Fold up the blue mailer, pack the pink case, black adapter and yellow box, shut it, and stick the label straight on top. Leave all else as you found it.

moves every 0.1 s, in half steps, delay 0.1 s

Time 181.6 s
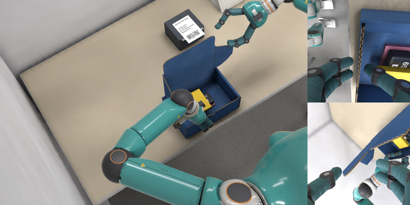C561 R533812476418546467557570456055t500463645i512536646m488536646e647810468 L515864425530594516448502586017t500517645i512483646m488483646e453790357

Lt500495500i500504500m500505500
Lt500495500i500504500m500505500
Lt500495500i500504500m500505500
Lt500495500i500504500m500505500
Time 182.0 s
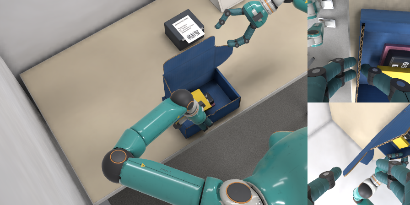C561 R533812476418546467557570456056t500463645i512536646m488536646e647810468 L515864425530594516448502586006t500511645i512488646m488488646e453790357

Lt500501500i500504500m500505500
L500504500t500501500i500504501m500500499
L500508500t500494497i500503499m500504498
Lt500482492i500510495m500512495
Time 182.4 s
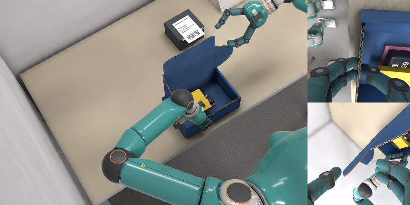C561 R534812476418546467557570456056t500463645i512536646m488536646e647810468 L515864425530594516448502586001t500510646i512492647m488492647e453790357

Lt500474485i500517490m500519491
L500504500t500473483i500520489m500521489
Lm500522489
Lt500474484
R493502496 L500506500m500521489
R482504490 L500508500
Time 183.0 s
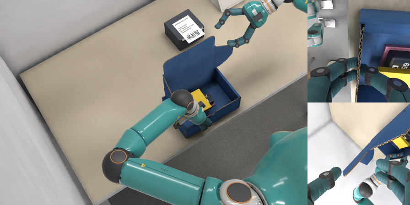C561 R534812476418546467557570456056t500463645i512536646m488536646e647810468 L515864425531594516448502586000t500506645i512493646m488493646e454791357

R458512477 L500510500
R438520465501498501500
R441522463507496504500
R461518471514494509500
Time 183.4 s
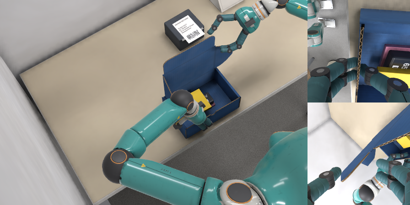C561 R525814471418546467557570457056t500463645i512536646m488536646e641812468 L515865425531594517448502586000t500506645i512493646m488493646e454791357

R485512481525490514500
R502510487532488519500
R509506489534486520500
R510506490534486520500
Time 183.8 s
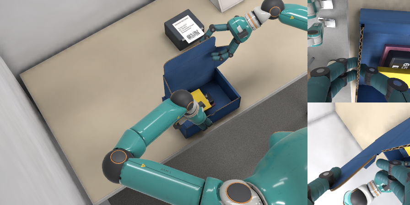C561 R521817466415543469551581473056t500463645i512536646m488536646e639816467 L515865425531594517449502586000t500506645i512493646m488493646e454791357

R507508493534486520500
R506510494534486520500
R503510497534484520500
R501512501534482520500t500502500
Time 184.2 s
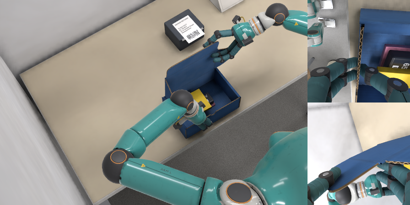C561 R522818464413538470541591497057t500462645i512536646m488536646e643821465 L515865425531594517448502586000t500506645i512493646m488493646e454791357

R500518503534482520500t500501500i500499500m500499500
R501522501534482520500t500505500i500497500m500497500
R501530499532480519500t500509499i500496500m500494499
R501538496534480517500t500510499
